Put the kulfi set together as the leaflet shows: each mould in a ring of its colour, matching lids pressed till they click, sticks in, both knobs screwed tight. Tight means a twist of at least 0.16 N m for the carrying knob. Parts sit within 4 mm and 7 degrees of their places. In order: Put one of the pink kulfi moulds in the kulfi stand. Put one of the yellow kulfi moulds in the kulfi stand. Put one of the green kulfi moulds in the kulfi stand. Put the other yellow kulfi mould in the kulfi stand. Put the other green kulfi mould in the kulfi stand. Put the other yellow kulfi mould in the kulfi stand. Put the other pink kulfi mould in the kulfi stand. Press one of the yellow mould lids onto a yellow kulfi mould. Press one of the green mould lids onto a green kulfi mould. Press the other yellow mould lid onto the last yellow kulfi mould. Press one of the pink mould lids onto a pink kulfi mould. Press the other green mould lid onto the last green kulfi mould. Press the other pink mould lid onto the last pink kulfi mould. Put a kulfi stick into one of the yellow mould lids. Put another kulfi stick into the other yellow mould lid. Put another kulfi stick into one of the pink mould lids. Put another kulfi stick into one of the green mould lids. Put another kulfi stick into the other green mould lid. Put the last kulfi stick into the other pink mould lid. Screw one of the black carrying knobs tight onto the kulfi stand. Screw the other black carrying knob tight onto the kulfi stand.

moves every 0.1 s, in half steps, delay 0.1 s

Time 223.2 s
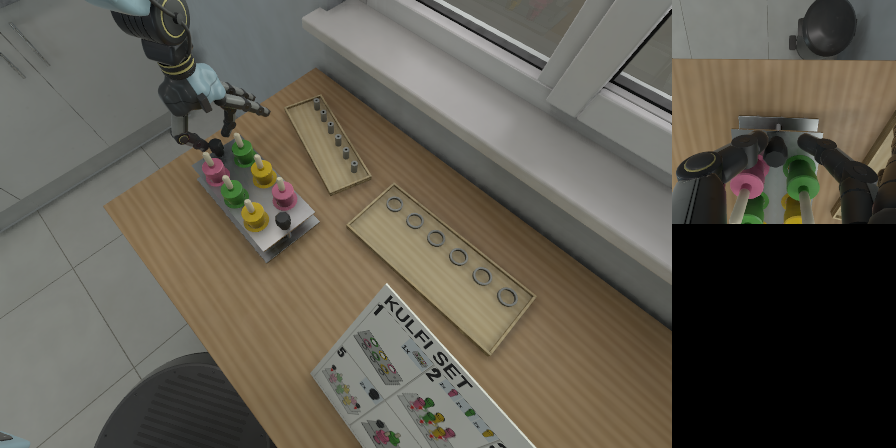C564 R429648380500600500575500566034t500470676i530624657m500527678r470624657e407483319

R512500475t500501500i500501500
R533502474t500498500
R532500467m500494499
R536500491m500493499
R541502525m500491498
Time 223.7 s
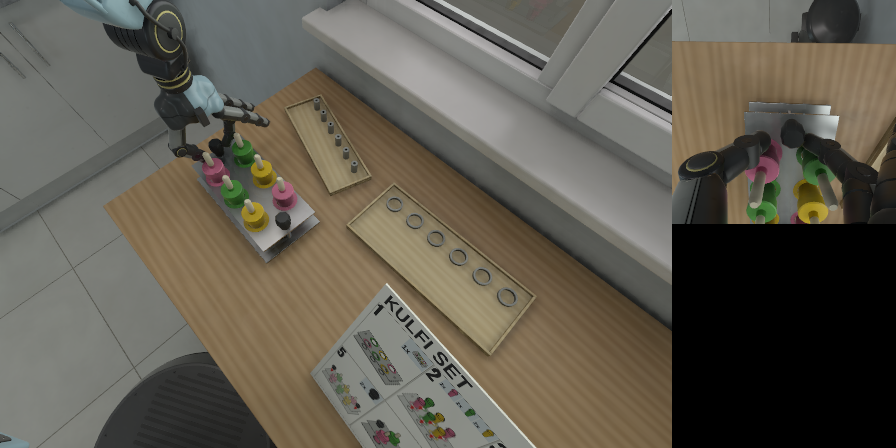C564 R431648372500600500575499566037t500471675i530624658m500531679r470624657e408480316

R521502539m500496499
R489500532m500501500
R479498542
R482500542t500508499
R467500504t500509499
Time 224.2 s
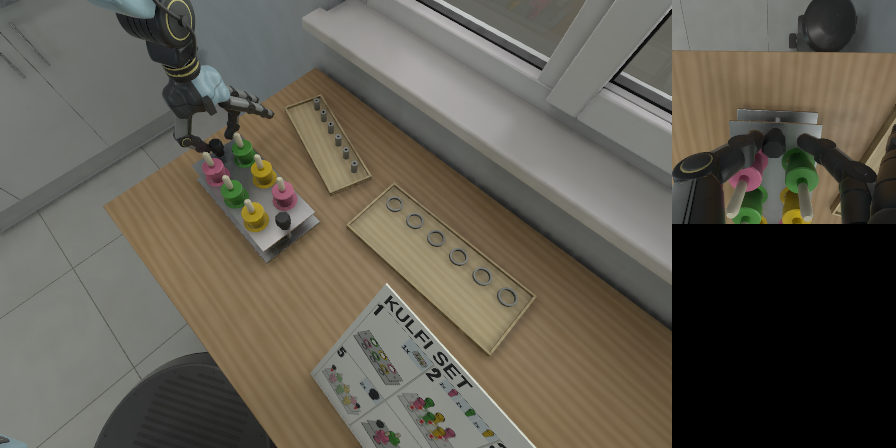C564 R432648381500600500575500566039t500464677i530624658m500526678r470624657e409483319

R448500461t500510498
R471498456t500505499
R512498475t500501500
R536502474t500498501m500495499r500501500
R533500468m500493499
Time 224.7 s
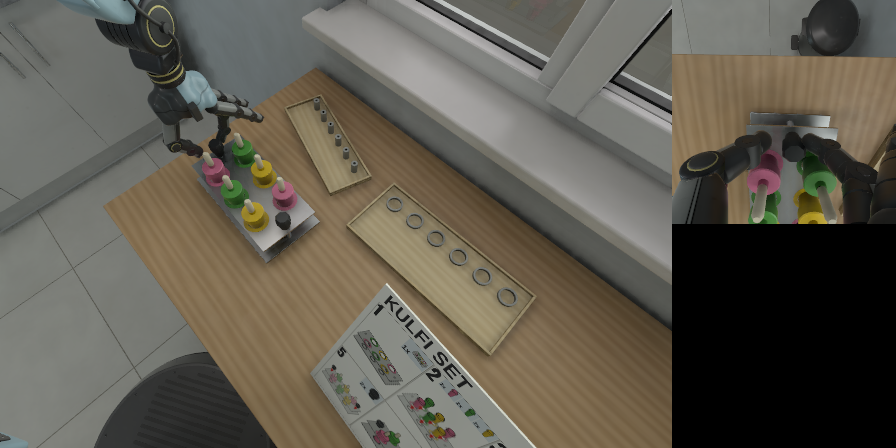C564 R428648376501600500575499566036t500473675i530624658m500532679r470624657e406480317

R536498491m500492498
R541500525t500499500m500492498
R521502539m500496499
R488502534m500501501
R478498541m500502501
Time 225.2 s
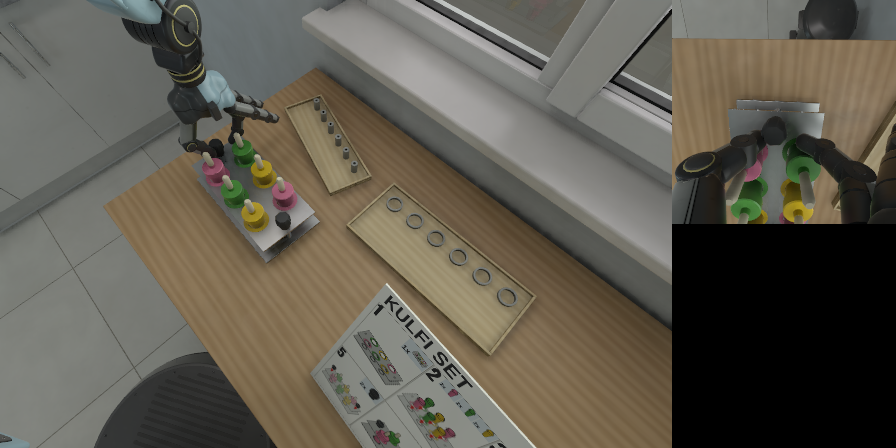C564 R436648376500600499575501566035t500467677i530624658m500525677r470625657e411482317

R484500541t500508498
R469500505t500509498
R450500462t500510498
R470498457t500505499
R510498473t500501500
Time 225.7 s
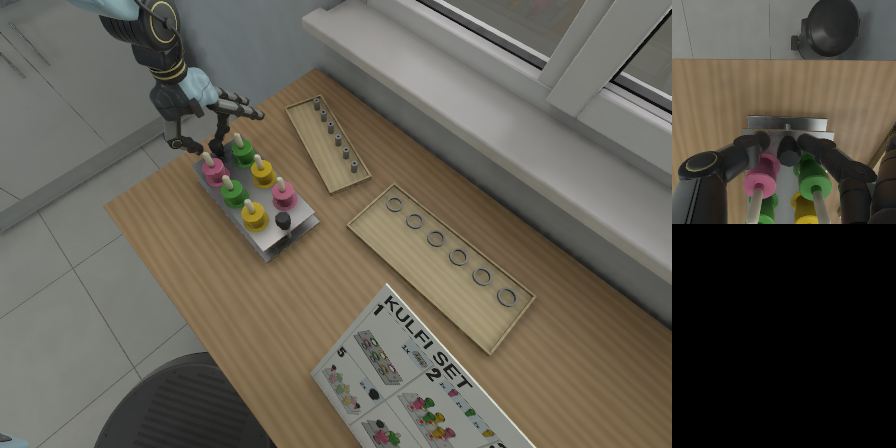C564 R426648377500600500575500566034t500472675i530624658m500529679r470625657e405482318

R534502472t500498501
R530502465m500494498
R514500486m500492498
R505500514t500499500
R505500526m500492498
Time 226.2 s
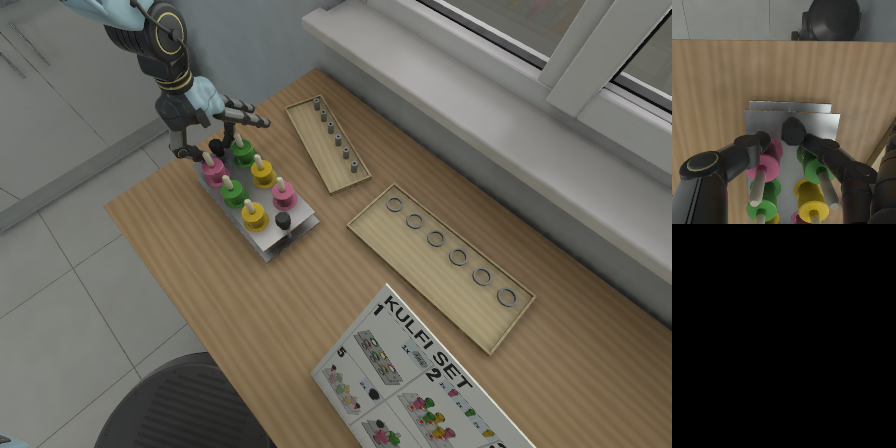C564 R431648373500600500575499566035t500471676i530624658m500530679r470625657e409480316

R504500518m500494498
hold
R500500503m500501500
Rm500503501
hold
R501500501
R505500511
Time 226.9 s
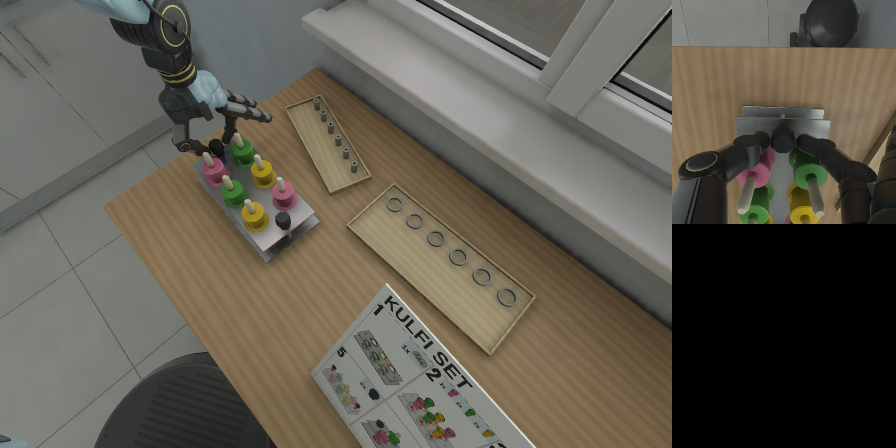C564 R432648376500600500575500566031t500471676i530624658m500526678r470625657e409481317

R509500524
R505500537
R496500537501500501500
R470502501t500508498
R451500461t500508498
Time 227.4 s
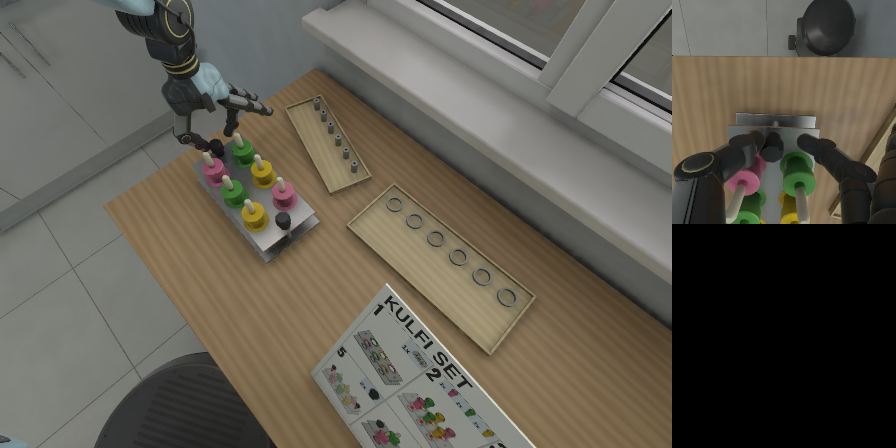C564 R432648382500600500575500566037t500465677i530624658m500526678r470625657e409484319

R471498456t500504499m500501500
R513498473t500501500
R533502474t500499500
R535502467m500495499
R537500492m500493499
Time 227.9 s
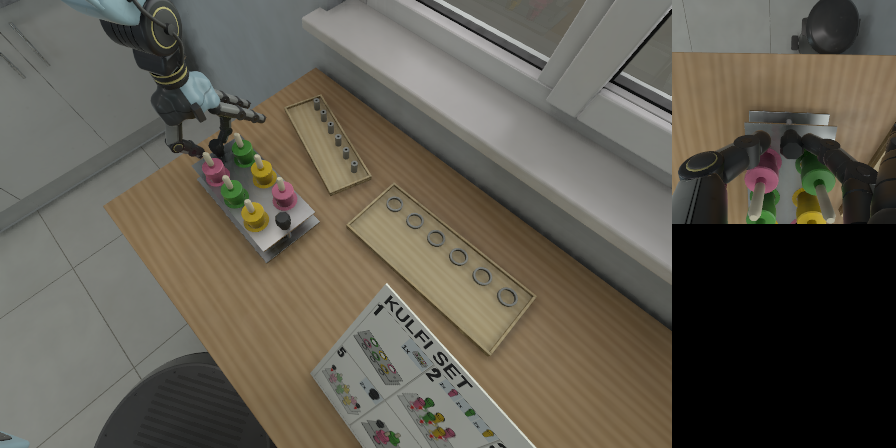C564 R429648375500600501575500566037t500472675i530624658m500532679r470625657e408480317

R541500525m500492499
R519502537m500496499
R488500534m500499500
R479500542t500505500m500501500
R484502541t500508499
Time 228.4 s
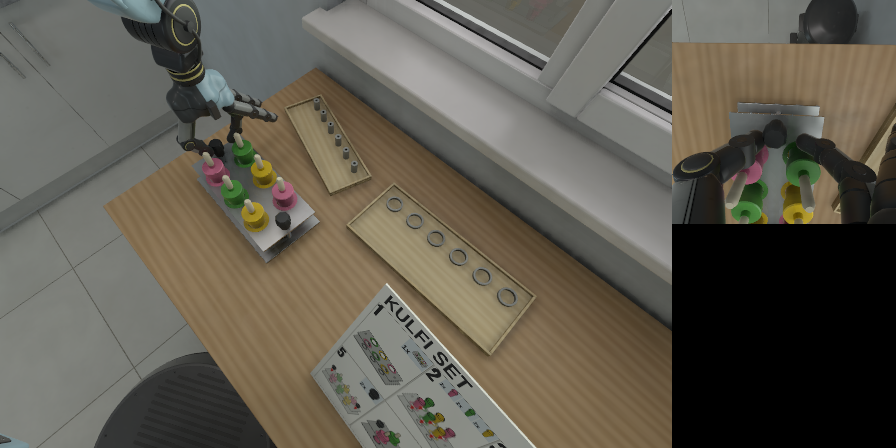C564 R434648378499600500575501566037t500465677i530624658m500525678r470625657e411483318

R469500502t500509499m500502500
R451498461t500510498
R471498456t500505499
R513500473t500500499
R533502474t500498500
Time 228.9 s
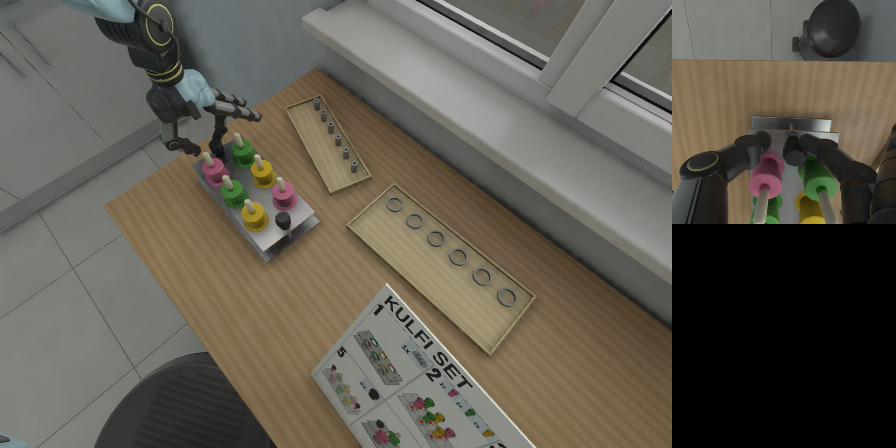C564 R426648377500600501575499566034t500473675i530624658m500530679r470625657e406481318

R533500468m500494499
R537498492t500498501m500493499
R541502525m500492499
R519502537m500496499
R488500534m500501500
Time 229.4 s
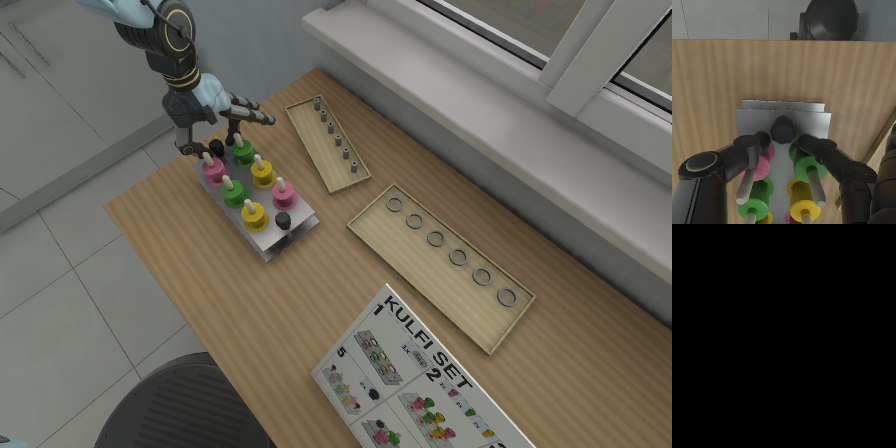C564 R435648375500600500575500566033t500470676i530624658m500526678r470625657e412481316

R479498542t500505499
R484500541t500508498
R467500504t500510498
R448500461t500510497
R470498457t500505499
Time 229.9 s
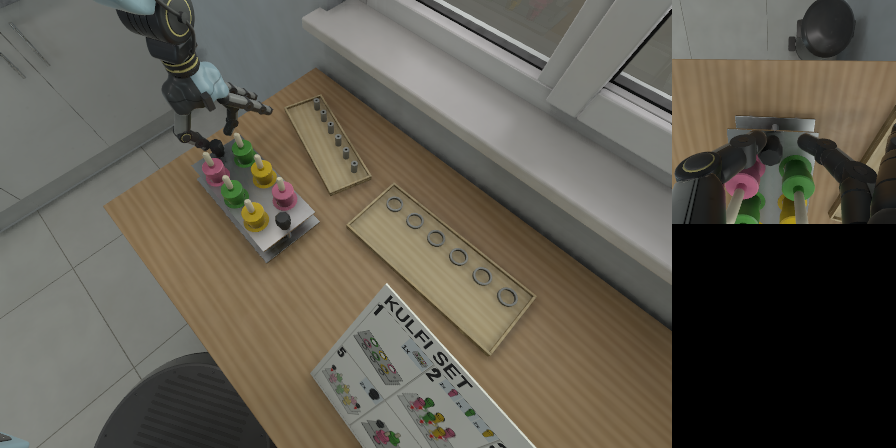C564 R431648382499600500575500566037t500466677i530624658m500527678r470625657e408483319

R513498473t500499500
R536502474m500496499
R535500467
R537500492m500493499
R539500526m500492498
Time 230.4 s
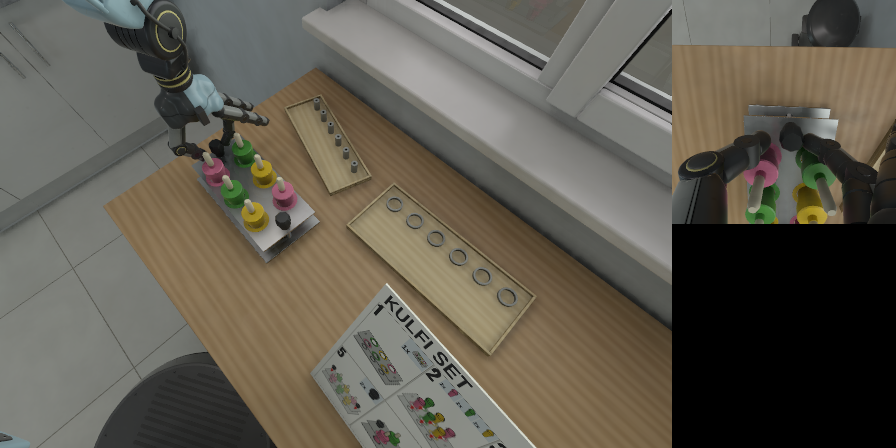C564 R431648373500600501575500566037t500472675i530624658m500532679r470625657e409480316

R519502537m500496499
R488500534m500501500
R479500542m500502501
R484502541t500508499
R469500502t500509498
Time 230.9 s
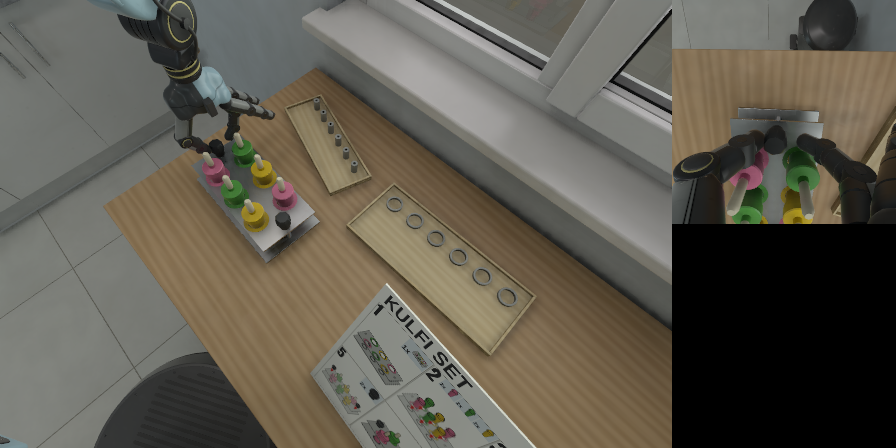C564 R432648380499600500575501566038t500464677i530624658m500526678r470625657e410483318

R450498462t500510499
R471498458t500505499
R512500475t500500501
R533502474t500498500m500497499
R533500465
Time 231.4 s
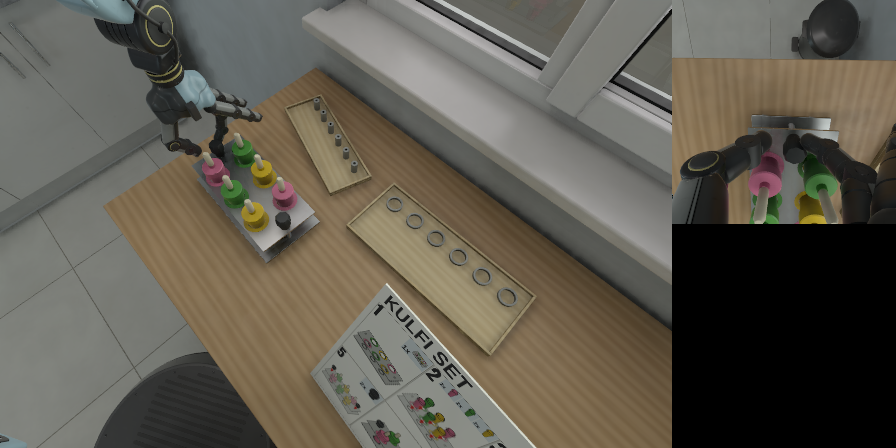C564 R427648377500600501575499566034t500473676i530624658m500531679r470625657e406481317

R536498491t500498500m500493498
R541500525m500492498
R519502537m500496499
R488502534m500500501
R479500542t500505499
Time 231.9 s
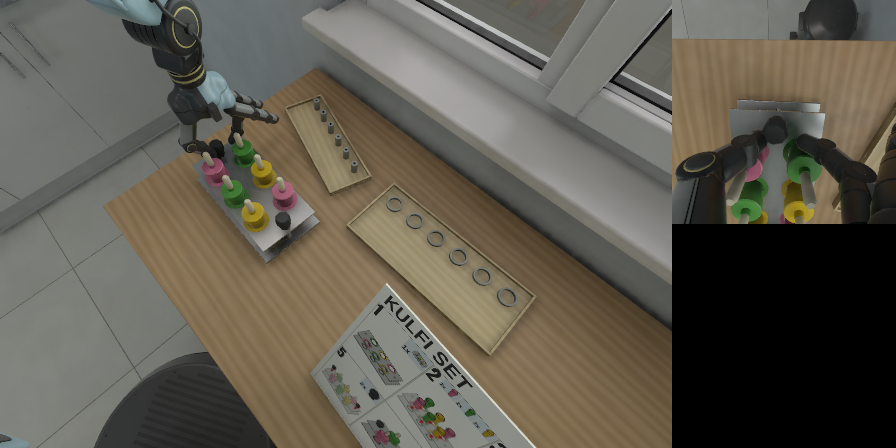C564 R435648376499600500575501566036t500466677i530624658m500525678r470625657e412482317

R484502541t500508498m500501500
R470500504t500509499m500501500
R451498464t500510498
R472498460t500505499
R513498473t500499500
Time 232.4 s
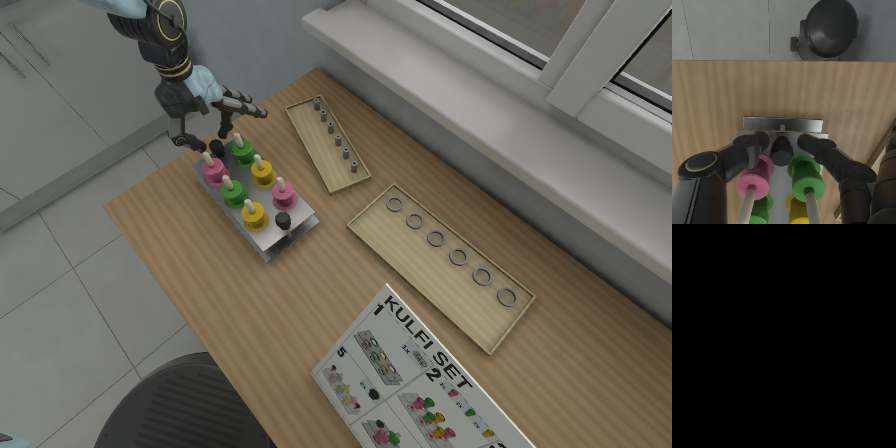C564 R427648379499600500575500566032t500472676i530624658m500527678r470625657e406482318

R534502475m500498499
R535502467m500497499
R534500489m500494498
R536500520
R516500534
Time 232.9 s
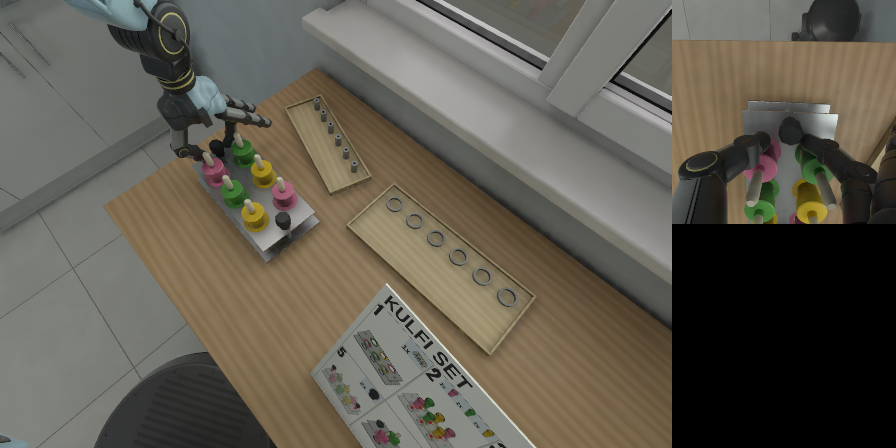C564 R433648373500600501575500566034t500471676i530623658m500529678r470625657e410480316

R487500532m500500501
R478500543t500504499m500501501
R484500546501498499500t500507499
R497500511500490500500t500508498
R502498476500482500500t500510498
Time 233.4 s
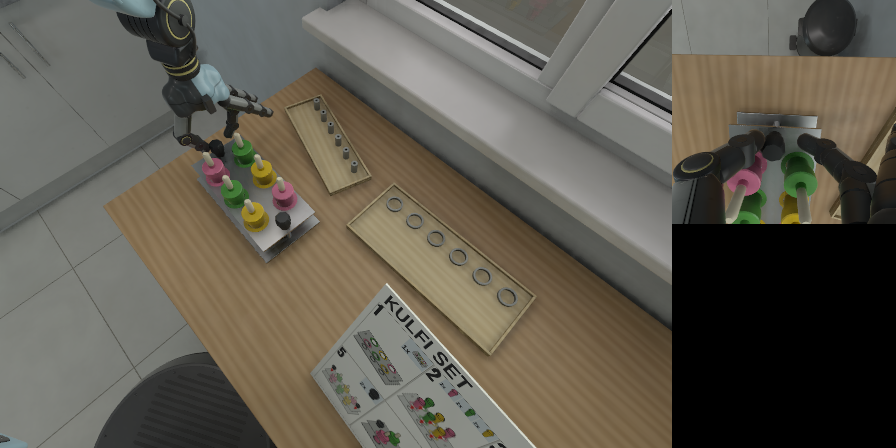C564 R432648382500600500574500567038t500465677i530623658m500527678r470625657e409484319

R502500465501472499500t500508498
R506500469501468499500t500507499
R504500487500476500500t500506499
R503500497
hold
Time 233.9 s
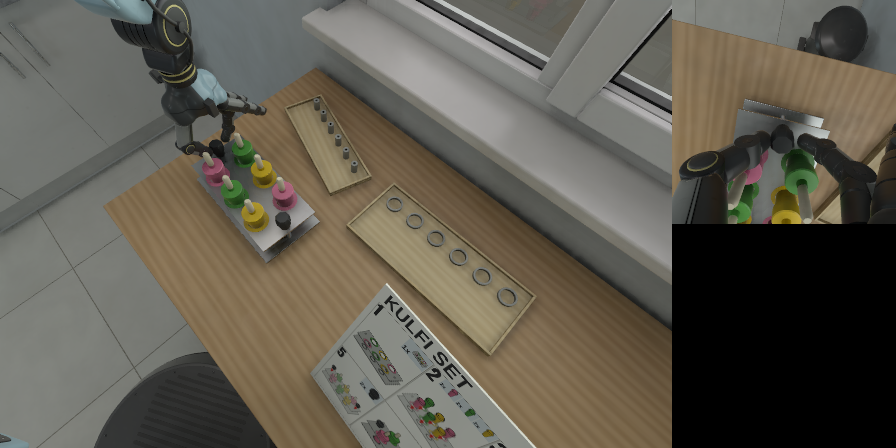C564 R432648377500600500559500581031t500472676i530623658m500527678r470625657e412482317

Rt500503499
Rt500502500m500498500
R504502501t500501500m500495500
R506504500t500499500m500495500
Rm500495500
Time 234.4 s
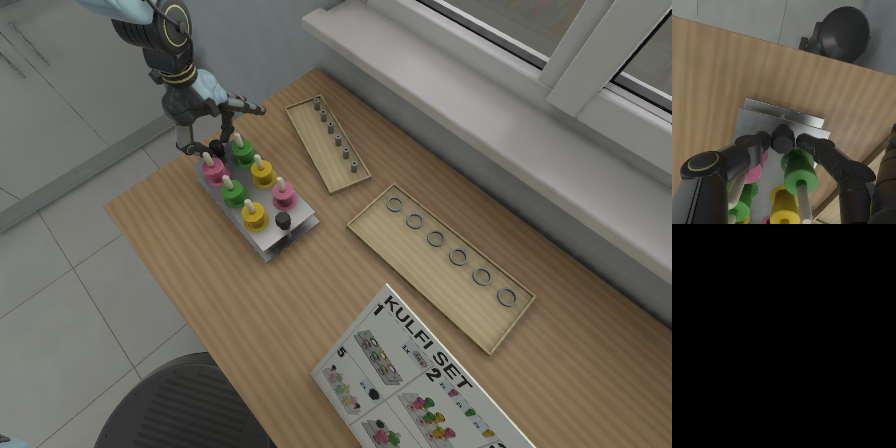C564 R432649377500600500558500581028t500472676i530623658m500524678r470625657e412482317

R503502503500502500500m500495500
R501500501500510500500m500494500
R500500500500520500500t500505499m500494498r500499501
R500500500500524500500t500514496i500498502m500483493r500496504
R499500501500524500500t500521493i500494505m500473487r500493506
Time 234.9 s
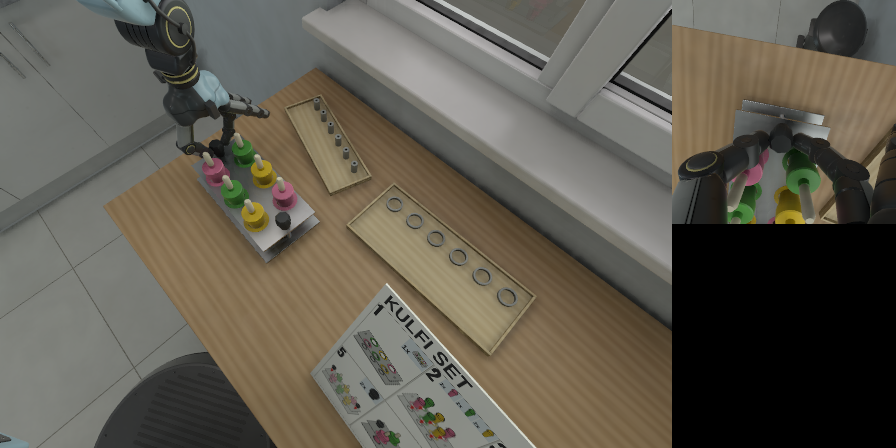C564 R432649377500600500566500575025t500471676i530623658m500520678r470625657e412482317

R499500501500524500500t500522492i500490508m500471486r500491507
R500500500500524500500t500523492i500491507m500470486r500490508
R500498503501526499500t500522492i500492506r500493505
R500498503501524499500i500492505r500497502e493500501
R500498503500518500500i500492505r500498501
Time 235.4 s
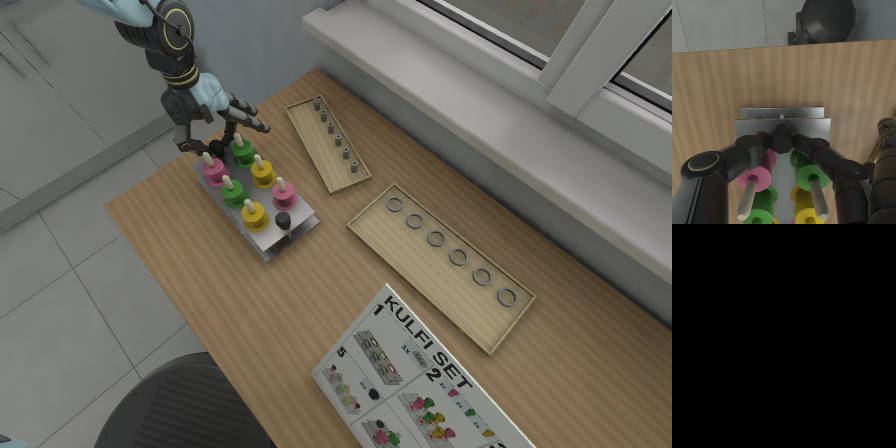C564 R432649376500600500581500559022t500473676i530612667m500519678r470610669e408482318

R500498503500514500500i500493504r500497502
R500498503500510500500i500492504r500496503
R500498503500510500500
R500498503500510500500i500493503r500498501
R500498503500510500500i500493503r500501499
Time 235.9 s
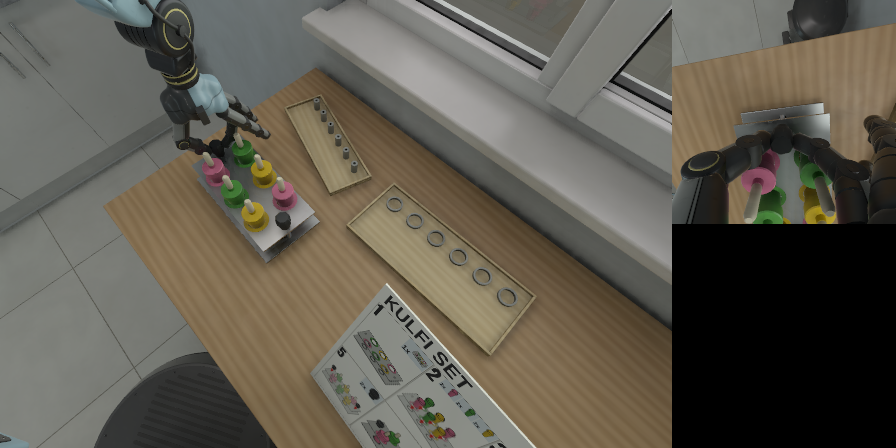C564 R432649376500600500586500550022t500474676i530601673m500519678r470606672e408482318

hold
Rr500499500
Rr500497502
Rr500496502
Rt500516494m500477490
Rt500506498m500492497r500500499
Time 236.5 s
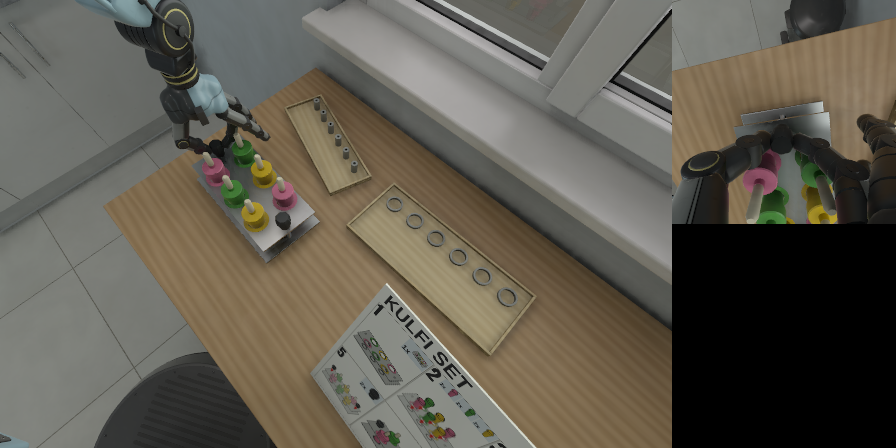C564 R432649376500600500588500548022t500474676i530595676m500519678r470603673e407483319

R500496503t500499500m500500501r500503498
Rm500501500
hold
Rt500500499m500501499
R500496500t500498499m500503499
R500484500t500493500i500510495m500509500r500506496
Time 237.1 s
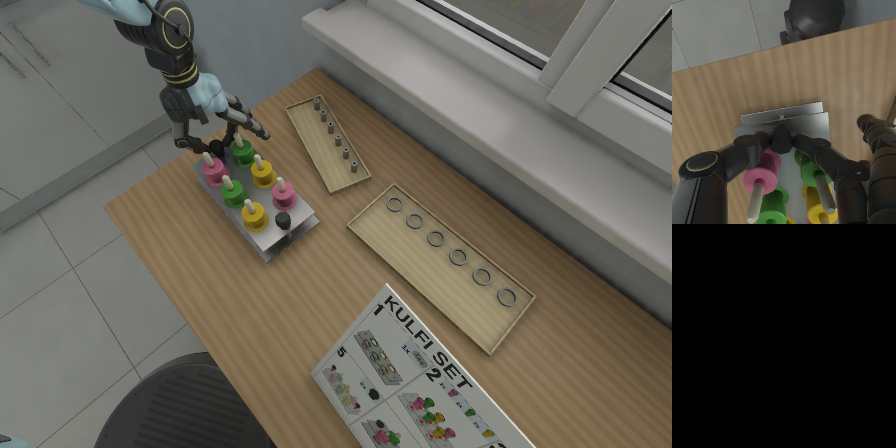C564 R432649377500600500588500547026t500471676i530595676m500521678r470605671e407482318

R501468499t500489500i500517491m500512500r500513492
R501440499t500488500i500517491m500514500r500515489
R503416494t500488500i500516489m500513500r500512491
R509400489t500488500i500514489m500512500r500508493
R516398479t500491500i500511491m500510500r500505496
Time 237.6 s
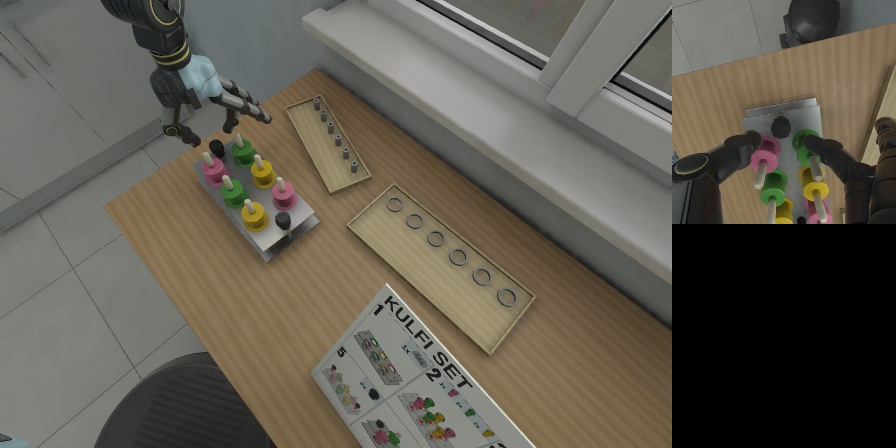C564 R432637377500600500588500547053t500459676i530613666m500536678r470619662e405474313

R522398476
R522400476t500498500i500504497
R517408478t500501500
R514422483t500501500
R510452490
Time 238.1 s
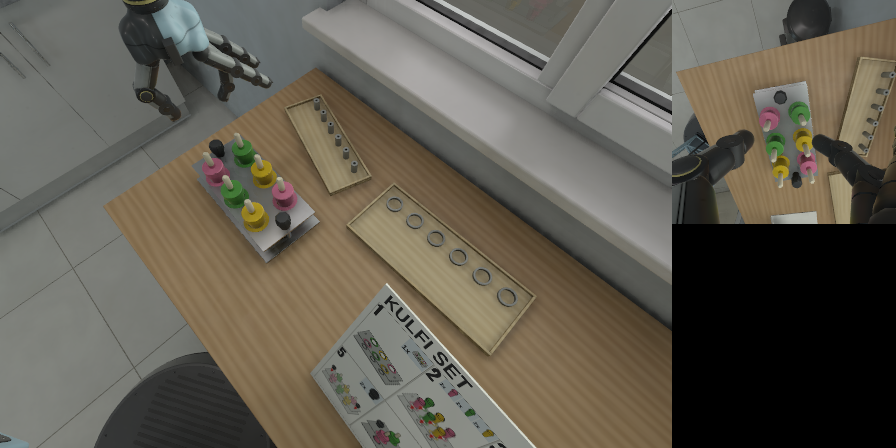C564 R437610371500600501588500547071t500451676i530625657m500545678r470624657e403459296

R506480497r500500499
hold
Rr500501499
hold
hold
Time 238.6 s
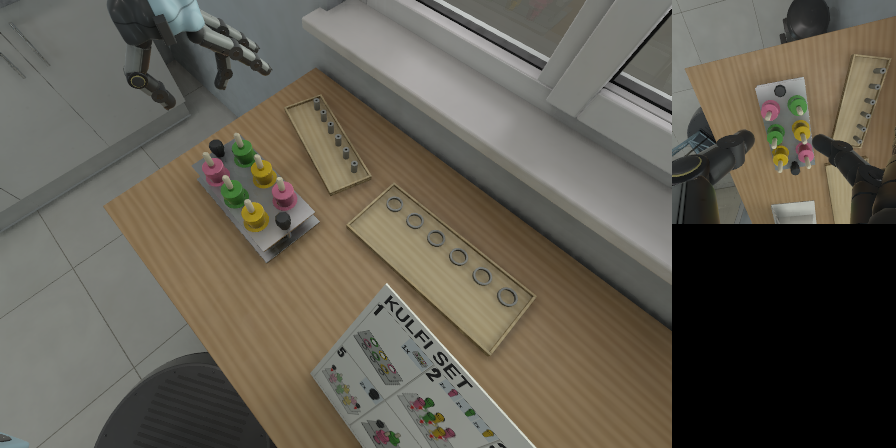C564 R439604370500600500588500547070t500452676i530625657m500545678r470624657e402456293

hold
hold
hold
hold
hold
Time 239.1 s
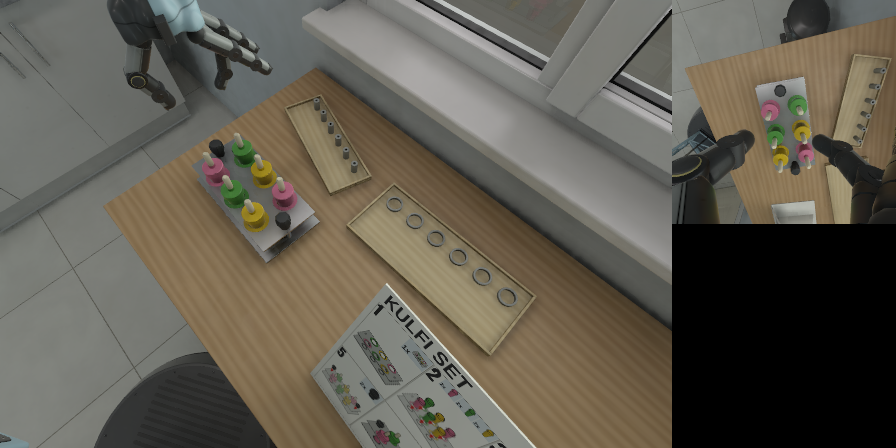C564 R439604370500600500588500547070t500452676i530625657m500545678r470625657e402456293

hold
hold
hold
hold
hold
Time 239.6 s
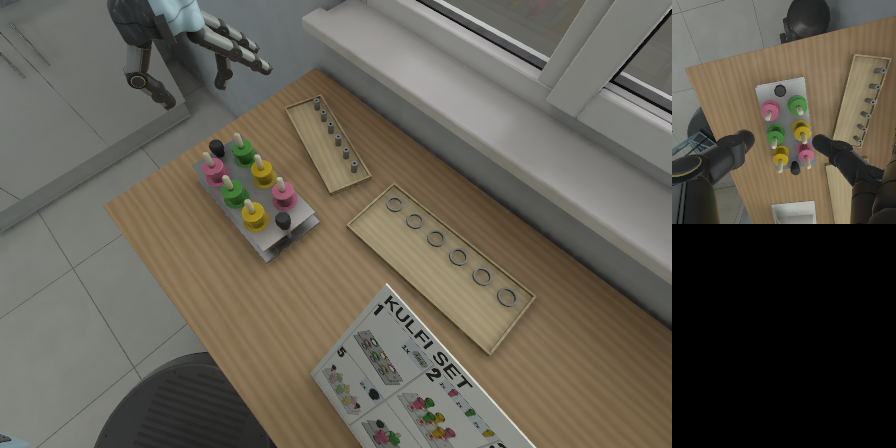C564 R438604370500600500588500547070t500452676i530625657m500545678r470625657e402456293

done
